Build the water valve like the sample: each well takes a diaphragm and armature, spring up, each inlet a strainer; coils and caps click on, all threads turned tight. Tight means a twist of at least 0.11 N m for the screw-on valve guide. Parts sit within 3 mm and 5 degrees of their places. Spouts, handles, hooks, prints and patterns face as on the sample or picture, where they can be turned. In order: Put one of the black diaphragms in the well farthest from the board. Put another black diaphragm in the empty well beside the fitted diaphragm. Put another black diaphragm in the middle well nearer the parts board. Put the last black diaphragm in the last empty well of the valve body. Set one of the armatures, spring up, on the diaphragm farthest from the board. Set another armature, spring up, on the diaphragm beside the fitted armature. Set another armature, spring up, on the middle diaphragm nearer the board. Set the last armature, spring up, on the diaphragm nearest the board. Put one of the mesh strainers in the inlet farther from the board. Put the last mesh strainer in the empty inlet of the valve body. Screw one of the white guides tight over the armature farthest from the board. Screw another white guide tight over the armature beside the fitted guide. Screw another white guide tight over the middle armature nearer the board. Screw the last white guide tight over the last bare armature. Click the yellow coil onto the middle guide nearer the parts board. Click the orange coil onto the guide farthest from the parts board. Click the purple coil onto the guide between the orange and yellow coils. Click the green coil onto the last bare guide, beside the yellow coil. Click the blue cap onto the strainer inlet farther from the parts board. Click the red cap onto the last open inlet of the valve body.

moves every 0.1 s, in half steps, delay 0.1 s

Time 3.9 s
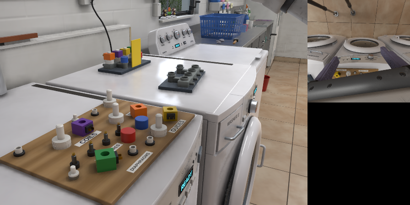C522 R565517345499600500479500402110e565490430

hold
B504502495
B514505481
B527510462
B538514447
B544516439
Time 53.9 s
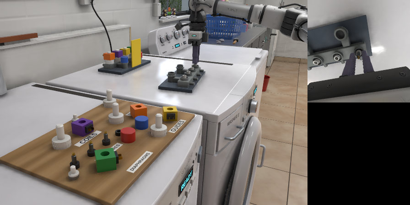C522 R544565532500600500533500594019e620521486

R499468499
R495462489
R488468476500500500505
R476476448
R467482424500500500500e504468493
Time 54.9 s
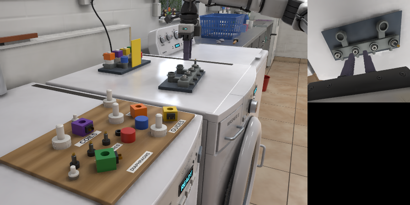C522 R531555504500600500533500594024e619511484

R451498392
R452500394
R452500394
R452500394
R452500394
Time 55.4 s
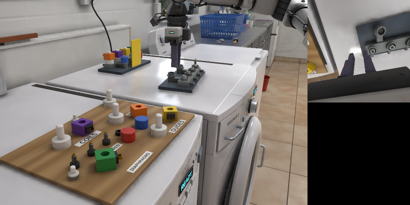C522 R518555476500600500533500594024e609508484

R451500392e434494494
R451500392e425506494
R451500395e421504489
R451500395
R452500394
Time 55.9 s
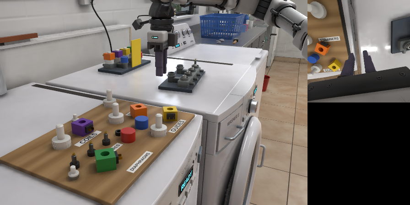C522 R506555448500600500533500594024e591507482

R452500394
R452500394
R452500394
R452500394
R451500395
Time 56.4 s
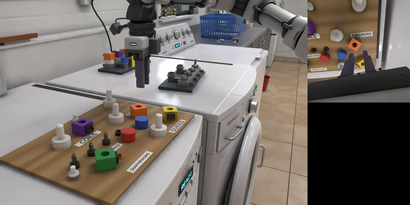C522 R493555421500600500533500595024e569503474

R452502394
R452504394
R452506397501500501500
R453510401
R463516417
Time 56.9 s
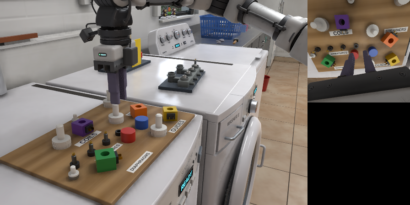C522 R481556393500600500533499595024e548502458

R472522438
R484526468
R495526489
R500518500
hold
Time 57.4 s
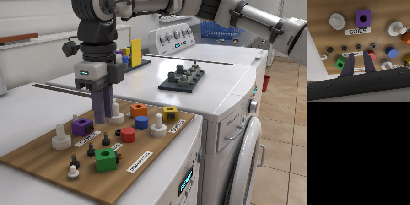C522 R476562382500600500533500594024e538504448

hold
hold
R500512500
R501526501
R501538501
R500542500
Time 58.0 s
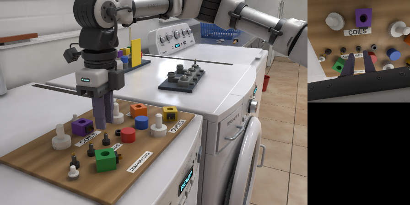C522 R476566382500600500533500595024e538505449

R501536499
R501526499500500500477
R500514500
hold
R500502500
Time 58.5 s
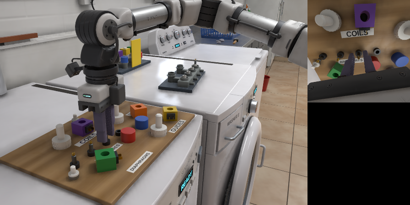C522 R476573382500600500533500594017e537509449

hold
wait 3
R500490500e500506503
R501478501e501498501
R501462507
R507448516
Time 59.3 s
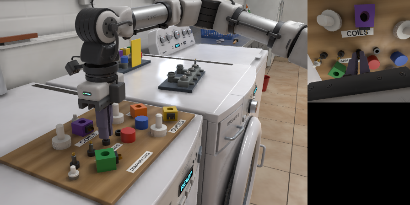C522 R476572382500600500533500594007e537509450

R519446537
R529450560
R537464583
R544474596
R549486605
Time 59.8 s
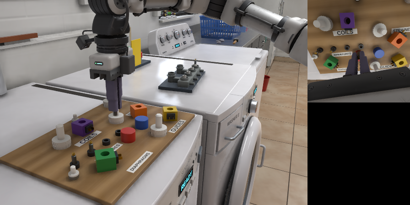C522 R482559394499600500533500594008e547503458

R551492606
R549498605
R549500605
R549500605e586516548
R548500606499500499500
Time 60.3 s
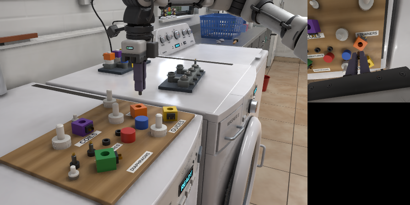C522 R494557421500600500533500595008e569503473

R549500605
R549500605
R549500605
R548500606
R548500606
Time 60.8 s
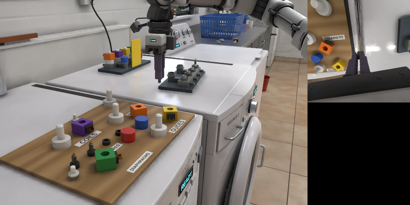C522 R507557449500600500533500595008e591507482

R548500606
R549500605
R549500605
R551500606
R549500608
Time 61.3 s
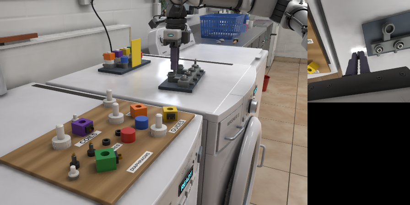C522 R520557476500600500533500595008e609510485

R548500606
R549502605
R548502603
R545502598
R539504582
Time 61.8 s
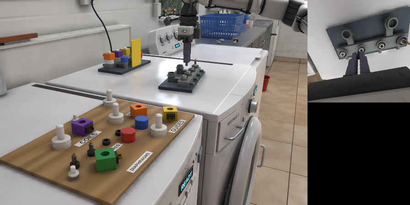C522 R532557504500600499533500595008e619513485

R528506562
R516514534
R505518514
R500514503
R500506500
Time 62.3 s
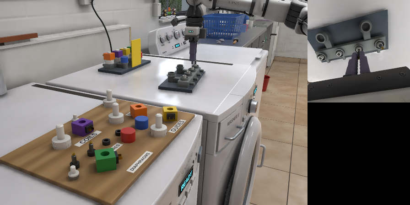C522 R539559517500600500533500594008e622515485

hold
hold
hold
R500504500
R500508500
R501512499e503514503
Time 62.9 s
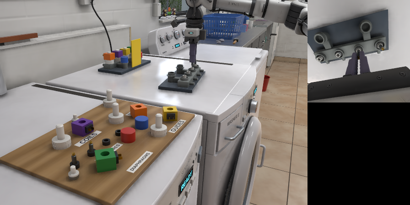C522 R539560518500600500533500594008e622516485

R501512499
R500514500
R500512500
R499512499500500500511
hold
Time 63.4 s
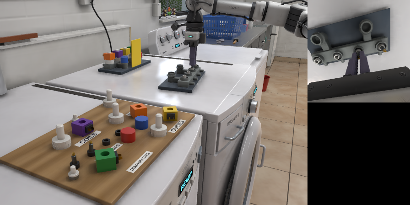C522 R539564518500600500533500594008e622518485

hold
R500500500
hold
hold
R500484500
R499470499
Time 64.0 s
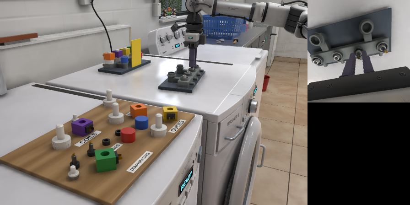C522 R539565517500600500533500594019e622519485

R495464489
R489468477500500500505
R476474451
R464482427
R457488408
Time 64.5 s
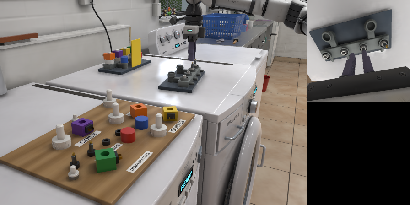C522 R536557512500600500533500594019e621514485

R453492398
R451496395
R451498395
R451500395
R452500397
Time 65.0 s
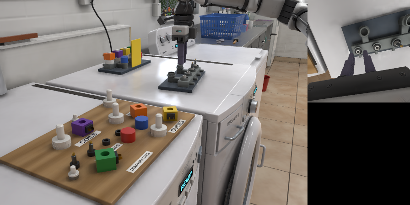C522 R526555489500600500533500594024e614511485

R452500397
R451500395
R451500395
R452500397
R451500398
